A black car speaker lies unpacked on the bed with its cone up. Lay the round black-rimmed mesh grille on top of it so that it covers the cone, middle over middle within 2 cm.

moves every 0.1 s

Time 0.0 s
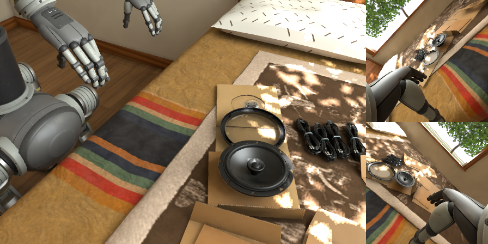C541 R453583378500600500587500451081t513490603i518589604m503590605r489590602l476588586e372554338 L466609473500600500413500549081t513510603i518411604m503411605r489410602l476412586e397594539

hold
R500505500 L500505500500500501500
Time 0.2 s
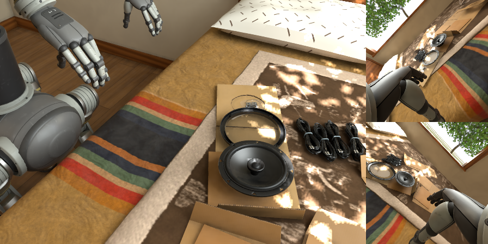C541 R453583378500600500587500451081t513490603i518589604m503590605r489590602l476588586e372554338 L467609473500600500413500549081t513510603i518411604m503411605r489410602l476412586e397594539

R500514500501500501500e504506494 L499517501501500503500e502505504
R500520500e509513490 L497529502503500505500e503510504
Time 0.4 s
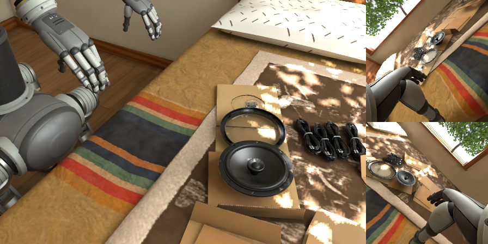C541 R452587378499600501587501451081t513490603i518589604m503590605r489590602l476588586e373555337 L466614474497600501413497549081t513510603i518411604m503411605r489410602l476412586e397594539

R502517499e510515489 L498531501503500505500e502513502
R501504499499500499500e507507492 L499518500502500503500e501508500
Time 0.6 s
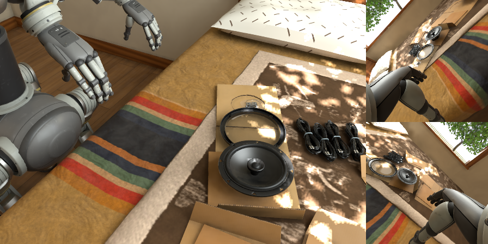C541 R453591378499600501587502451081t513490603i518589604m503590605r489590602l476588586e375559335 L465620474493600503413492548081t513510603i518411604m503411605r489410602l476412586e397597540

R498495501e503499496 L498505501
R499496501499500499500
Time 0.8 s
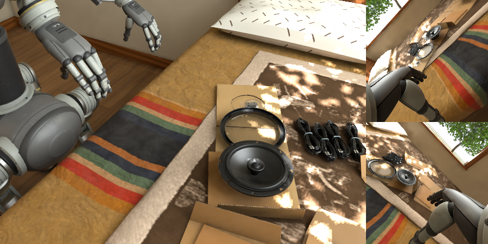C541 R453589378500600500587500451081t513490603i518589604m503590605r489590602l476588586e376559334 L465620474493600504413492548081t513510603i518411604m503411605r489410602l476412586e398598540

L500501500500500500500
L500501500
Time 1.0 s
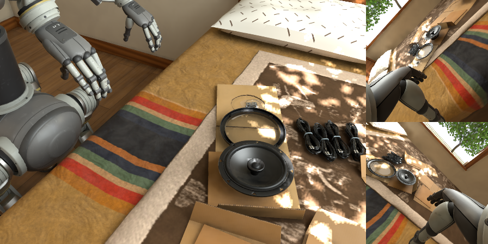C541 R453589378500600500587500451081t513490603i518589604m503590605r489590602l476588586e376559334 L465620474493600504413492548081t513510603i518411604m503411605r489410602l476412586e398598540

hold
hold
Li501500500r500507501l500501501
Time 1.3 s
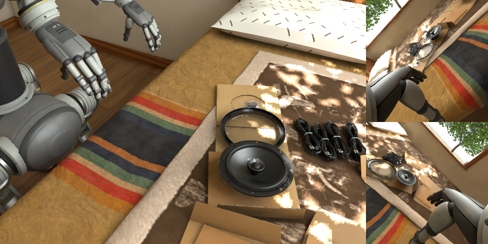C541 R453589378500600500587500451081t513490603i518589604m503590605r489590602l476588586e376559334 L465620474493600504413492548081t513510603i518411604m503411605r489410602l476412586e397598540

R500500500 Lm501500500r500532497l501517506
Li502500500m502500500r501553476l504544499
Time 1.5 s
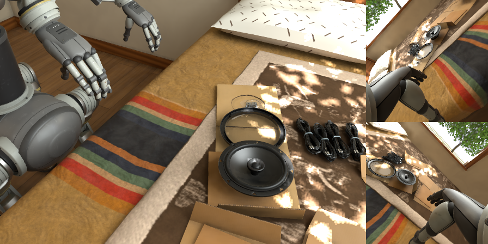C541 R453590378500600500587500451081t513490603i518589604m503590605r489590602l476588586e376559334 L465620474493600504413492548081t513510603i518411604m504411605r489422603l477417588e397598540

Lr502546460l506552476
Lr501522459l504534460
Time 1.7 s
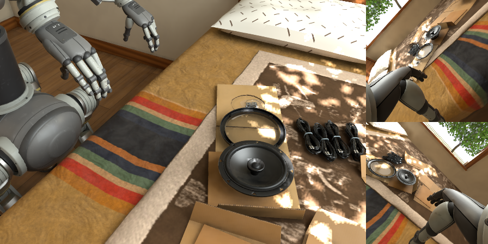C541 R453589378500600500587500451081t513490603i518589604m503590605r489590602l476588586e376559334 L465620474493600504413492548081t513510603i520411604m505411605r491462580l481456584e397598540

Lr500505477l502512469
Lr500500491l500500485
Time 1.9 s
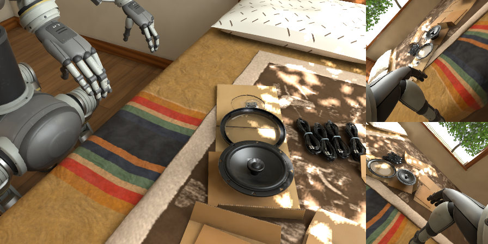C541 R453589378500600500587500451081t513490603i518589604m503590605r489590602l476588586e376559334 L465620474493600504413492548081t513511603i520411604m505411605r491467559l482468555e397598540

Lr500499497
L504502496500500499500t500497501i500506501m500503500r501499498l500499497
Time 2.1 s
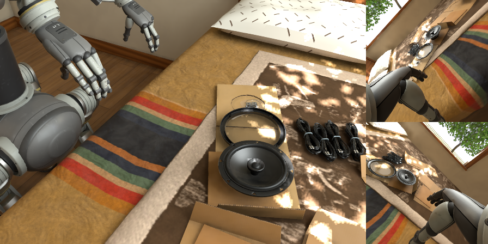C541 R453589378500600500587500451081t513490603i518589604m503590605r489590602l476588586e376559334 L465620474493600504413492548081t513511603i520411604m505411605r491467556l482468552e397598540

L512504489499499498500t500493501i500510501m500507500
L522506480498498497500t500490501i500511501m500510500
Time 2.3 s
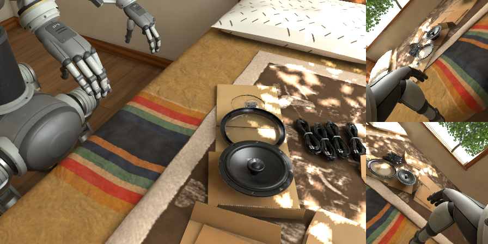C541 R453589378500600500587500451081t513490603i518589604m503590605r489590602l476588586e376559334 L467621472494600503413494548080t513508604i520417605m505414605r492466556l482467551e399599538

L532508471498496494500t500489500i500510500m500511500
L537509466497495492500t500490500i500510500m500511500
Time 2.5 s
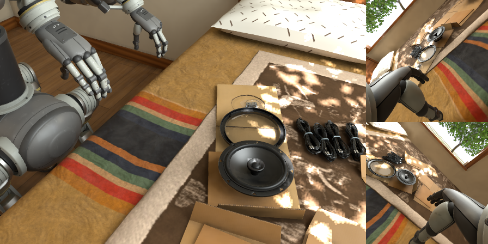C541 R453589378500600500587500451081t513490603i518589604m503590605r489590602l476588586e376559334 L474623466498600502411498546066t513500605i520424606m505421605r492466555l482467550e404603531

L538509465497495492500t500494500i500504500m500505500
L538509465496494491500t500495500i500503500m500505500
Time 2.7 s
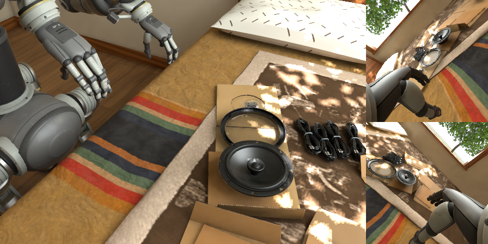C541 R453589378500600500587500451081t513490603i518589604m503590605r489590602l476588586e376559334 L483625458504600499409504542055t513495604i520429606m505426605r492466555l482467550e408606523

L538509464496494490500t500495500m500501500
L537509464496494490500t500487499i500505499m500505499r500500498l501500498
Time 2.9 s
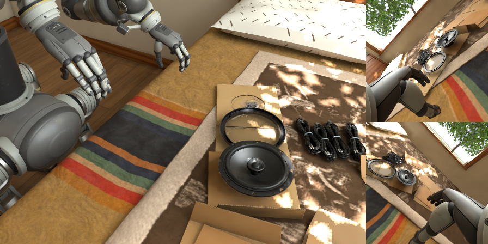C541 R453589378500600500587500451081t513490603i518589604m503590605r489590602l476588586e376559334 L491627450511599497408512538052t513493604i520430606m505428605r492466555l482467550e412609515

L537510464496494490500t500498500i500501500m500502500r500501500l501500500e521504469
L537512465496494491500m500502500r500500501e527500476
